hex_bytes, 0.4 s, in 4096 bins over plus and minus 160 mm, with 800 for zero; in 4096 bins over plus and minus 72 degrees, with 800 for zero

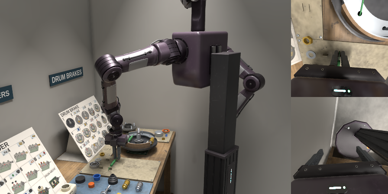R 447 775 1500, 1 100 1, 3 1 -100, 110. L -163 622 1240, 0 100 0, 97 0 -25, 10. Base. Camera 1502, 0 24 97, 100 2 0

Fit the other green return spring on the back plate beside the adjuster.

800800800800800800000800800800800800800FF8800800800
